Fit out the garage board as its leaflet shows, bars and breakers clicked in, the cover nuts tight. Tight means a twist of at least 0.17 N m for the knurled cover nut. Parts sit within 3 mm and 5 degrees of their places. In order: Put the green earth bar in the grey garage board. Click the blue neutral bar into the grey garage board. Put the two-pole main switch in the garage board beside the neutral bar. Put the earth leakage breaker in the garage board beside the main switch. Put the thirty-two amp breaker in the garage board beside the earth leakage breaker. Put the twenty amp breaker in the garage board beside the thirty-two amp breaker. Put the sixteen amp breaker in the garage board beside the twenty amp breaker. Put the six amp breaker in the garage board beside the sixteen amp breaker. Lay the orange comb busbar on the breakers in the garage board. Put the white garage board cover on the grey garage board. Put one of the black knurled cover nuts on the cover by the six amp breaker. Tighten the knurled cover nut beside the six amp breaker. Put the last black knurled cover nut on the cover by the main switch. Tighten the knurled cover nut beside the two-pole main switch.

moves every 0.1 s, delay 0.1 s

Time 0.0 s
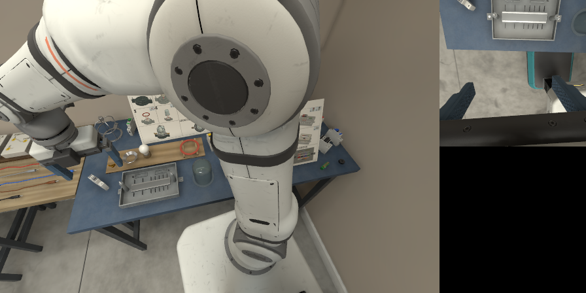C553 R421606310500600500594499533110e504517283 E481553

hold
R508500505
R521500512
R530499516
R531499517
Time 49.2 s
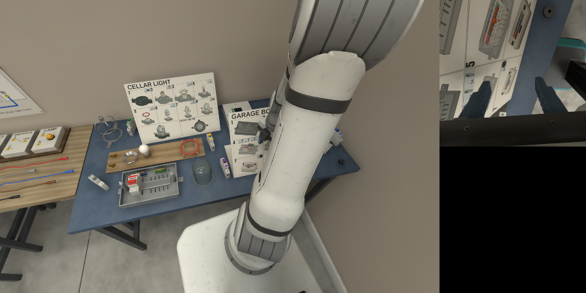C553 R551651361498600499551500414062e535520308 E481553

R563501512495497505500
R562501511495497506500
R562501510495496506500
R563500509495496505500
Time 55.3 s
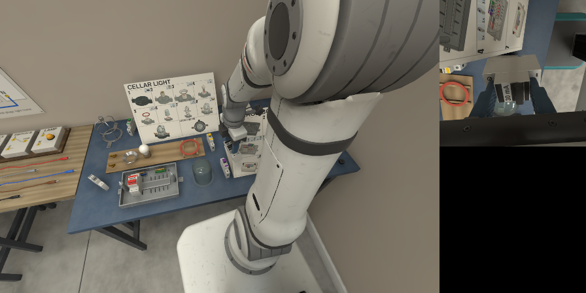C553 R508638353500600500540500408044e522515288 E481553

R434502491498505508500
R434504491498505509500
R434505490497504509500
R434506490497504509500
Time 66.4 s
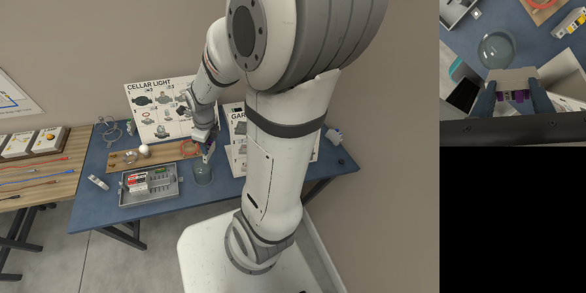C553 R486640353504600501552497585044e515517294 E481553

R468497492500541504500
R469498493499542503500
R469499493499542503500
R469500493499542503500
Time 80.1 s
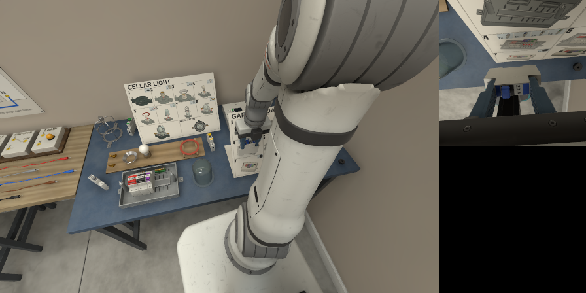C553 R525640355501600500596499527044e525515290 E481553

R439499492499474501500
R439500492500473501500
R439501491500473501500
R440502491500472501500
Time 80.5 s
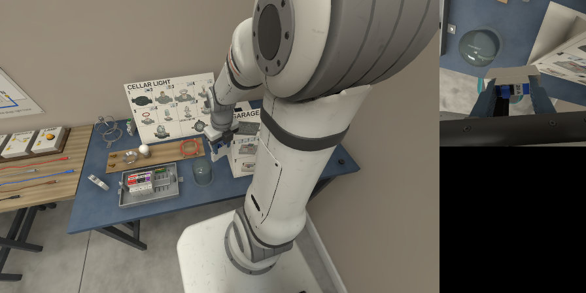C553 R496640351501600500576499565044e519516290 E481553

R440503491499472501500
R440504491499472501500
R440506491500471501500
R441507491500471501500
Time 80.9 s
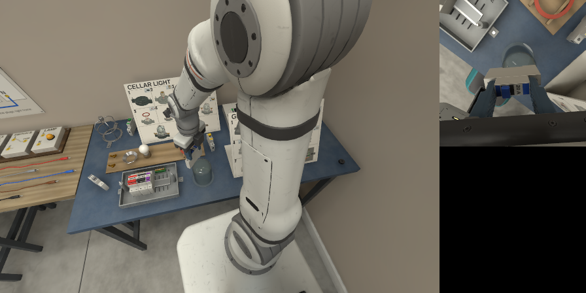C553 R471641347501600500542500591044e509518296 E481553

R441508491500472501500
R442510491500472501500
R444512491500473501500
R452515492499477501500
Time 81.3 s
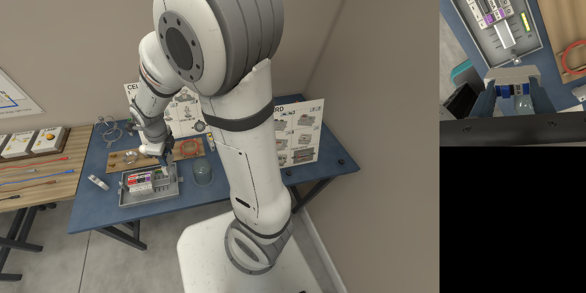C553 R446645343500600500501500600044e494522301 E481553

R463518494500482500500
R478517497500489500500
R490513499
R497507500500499501500
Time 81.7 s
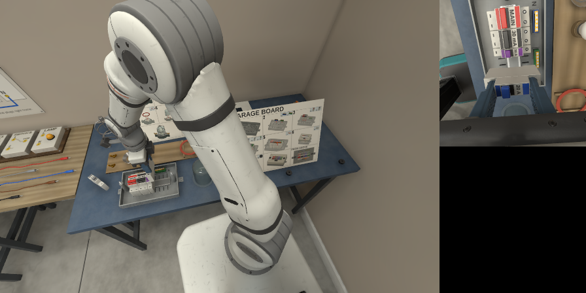C553 R433652341501600500478501598044e485527305 E481553

hold
hold
hold
hold
R500505500
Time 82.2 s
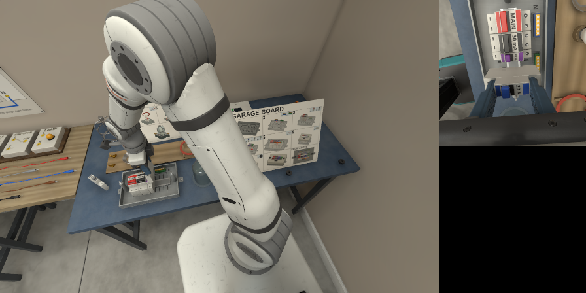C553 R432654341500600500478500598044e484527305 E481553

R500513500
R500524500
R500531500
R500532500
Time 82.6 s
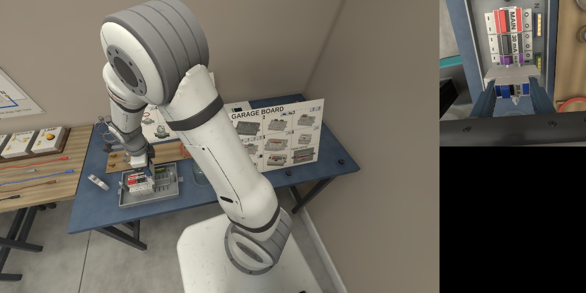C553 R432659341500600500478500598044e481530307 E481553

R500528500
R500521500
R499516500
R499511500
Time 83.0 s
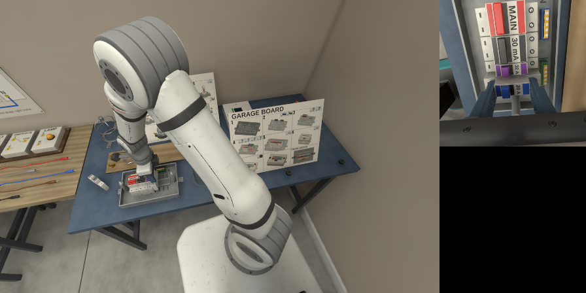C553 R432672341500600500478500598044e474536312 E481553

R500509499
R500509500
R501509500
R501512500
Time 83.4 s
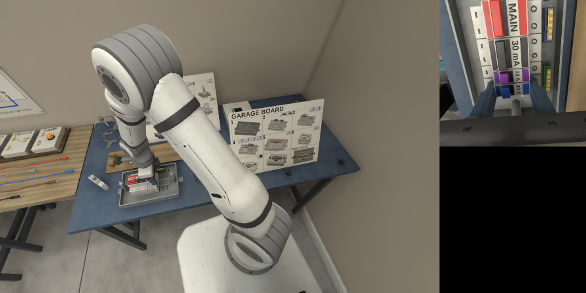C553 R432676341500600500478500598044e471538314 E481553

R500516500
hold
hold
R501507500
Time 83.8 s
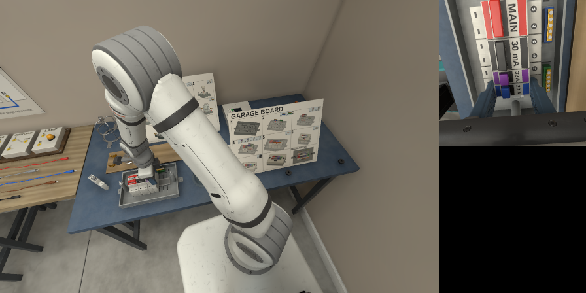C553 R431676341499600500478500598044e470539315 E481553

R501500500
R501498500
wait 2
R501499500
R501500500500500499510
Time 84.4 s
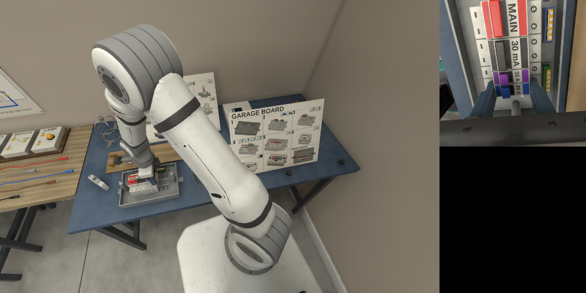C553 R432676341499600500478500598044e472538314 E481553

hold
hold
hold
hold
hold
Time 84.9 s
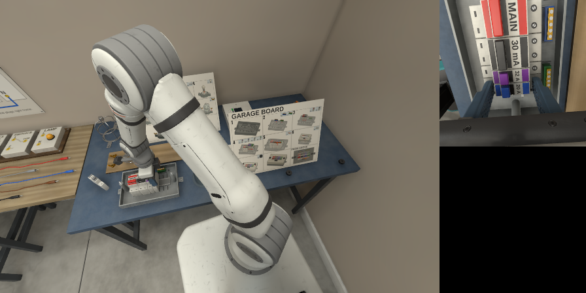C553 R432676341500600500478500598054e471538314 E481553

R500493500
R499484500
R497472500
R490464499500497500508
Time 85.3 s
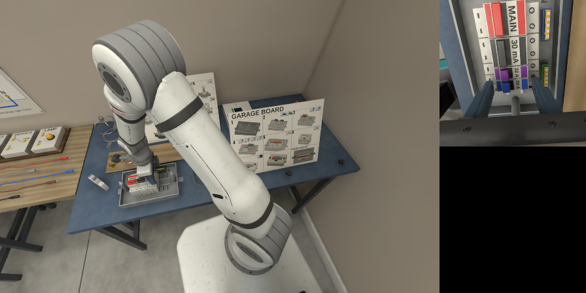C553 R432671341500600500478500598054e473537312 E481553

R470471499500490500500
R449483500500483500500
R440494500500478500500
R440498499500475500500
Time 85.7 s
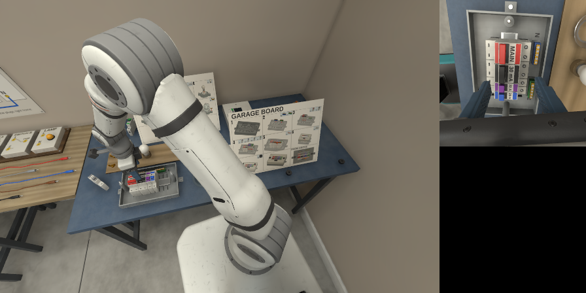C553 R413661341500600500456500590062e470537308 E481553

R442499498500474500500
R441501499500473500500
R441503500500474501500
R444504499500477501500
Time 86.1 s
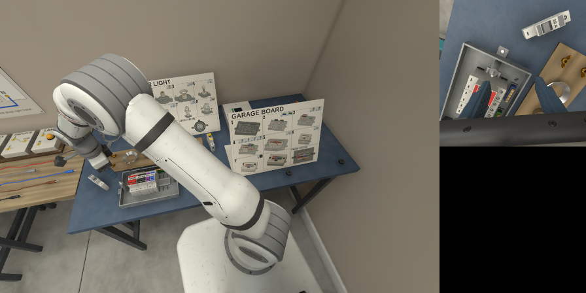C553 R390661340501600500428501569062e459546308 E481553

R451506499500482501500
R460508499500487501500
R475510500500493501500
R489510500
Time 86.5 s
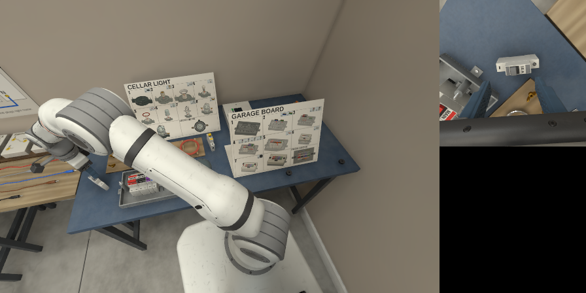C553 R370664340501600500412501548062e445563309 E481553

R497506500
hold
R500500500500500500500
hold
hold
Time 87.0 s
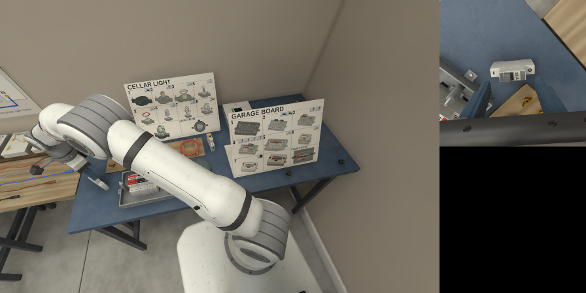C553 R369666340501600500412501548062e444564309 E481553

R501505500
R501512501
R501520501
R501525501
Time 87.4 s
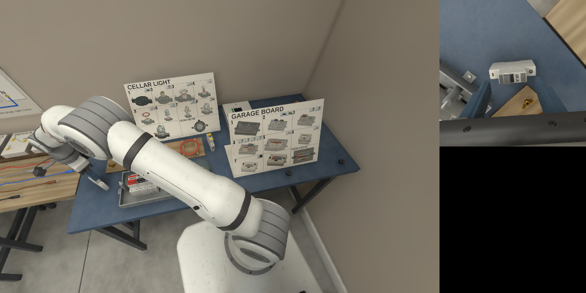C553 R369671340501600500412501548062e443567310 E481553

R501522500
R501516500500500500471
R500508500
R500502500
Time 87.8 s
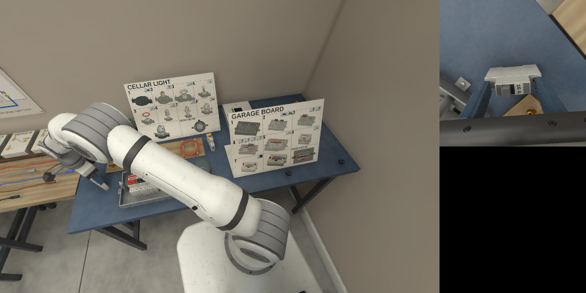C553 R369678340501600500412501548061e442570311 E481553

hold
hold
hold
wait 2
R500493500
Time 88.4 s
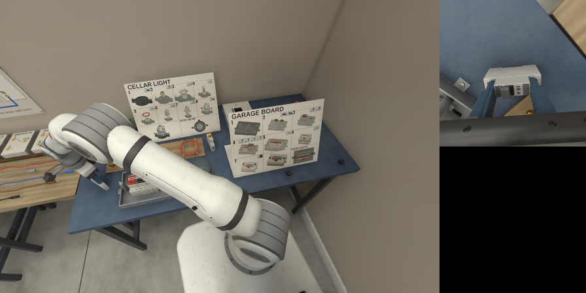C553 R369678340501600500412501548044e441570311 E481553

R501485500500501500500
R503473500500504500500
R507463500500507500500
R519456500500511500500
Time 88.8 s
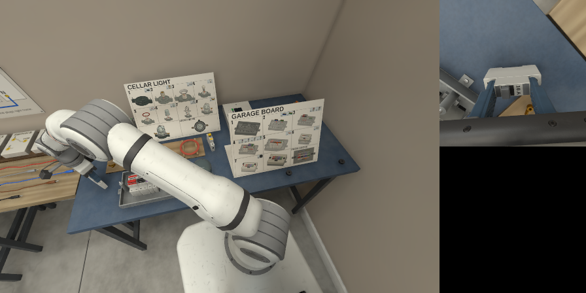C553 R370670340501600500414501552044e445564310 E481553

R531454501500515500500
R543462501500518500500
R550473501500520500500
R555484501500521499500
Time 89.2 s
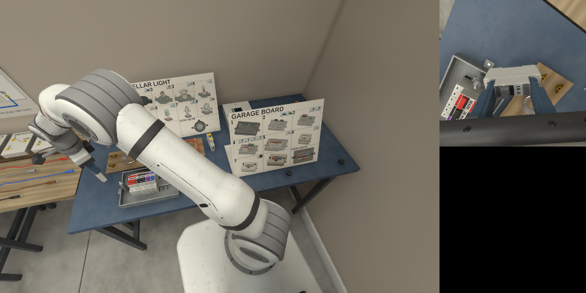C553 R385653341500600500429500571044e460545307 E481553

R558491501500521499500
R558496501500521499500
R558499502499520499500
R558501502499518500500
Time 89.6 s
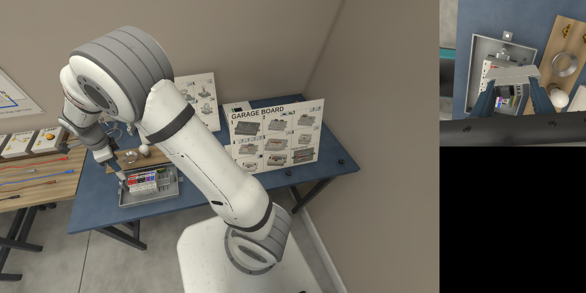C553 R410649341500600500455500589044e475532305 E481553

R556503501500516500500
R548504500500512499500
R537506500500508499500
R522508501500505499500
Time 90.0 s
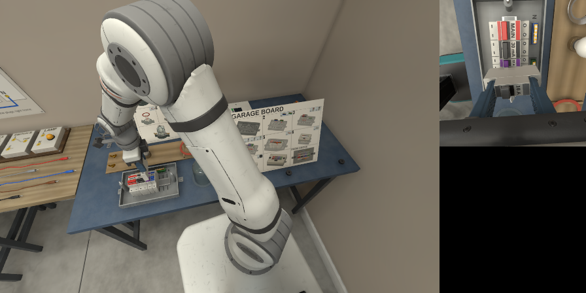C553 R432651341500600500475500597044e486526304 E481553

R510508501
R503506500
hold
hold
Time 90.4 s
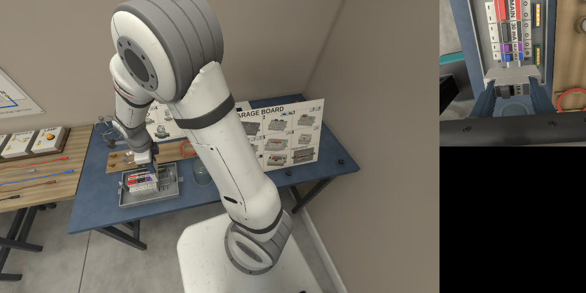C553 R437654342501600499478501598044e487527305 E481553

R500499500
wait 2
R500505500
R500512500
R500524500
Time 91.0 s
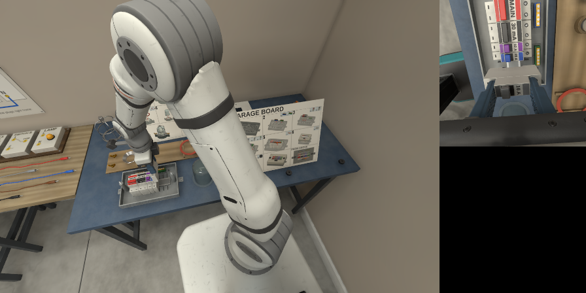C553 R437656342501600500478501598044e485528306 E481553

R500532500
R500532500
R500528500
R500521500
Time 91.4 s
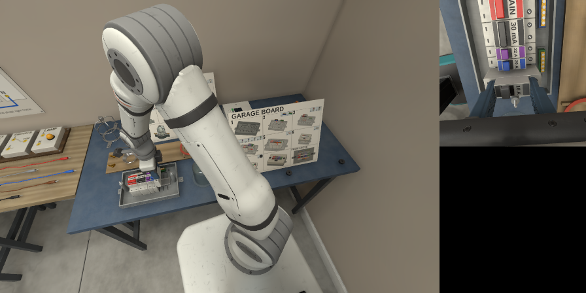C553 R437667342501600499478501598044e479532311 E481553

R499516500
R499511500
R500509500
R500509500
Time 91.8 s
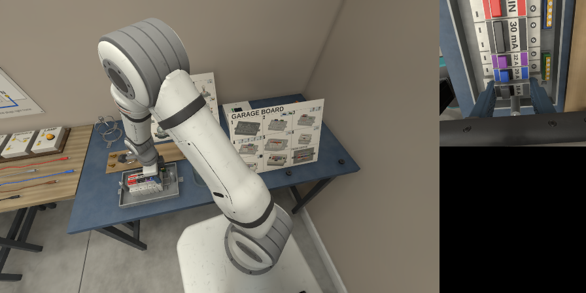C553 R436675342501600500478501598044e474537314 E481553

R501509500
R501511500
R501514500
R501515500
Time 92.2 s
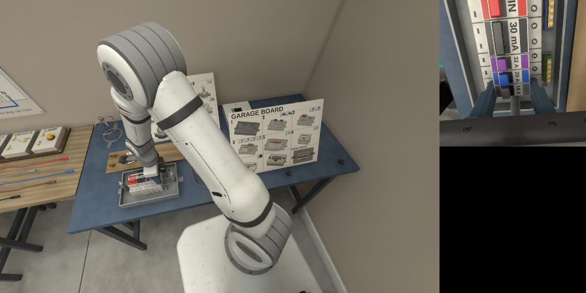C553 R436677342500600500478500598044e472538316 E481553

hold
hold
R501507500
R501500500
R501498500
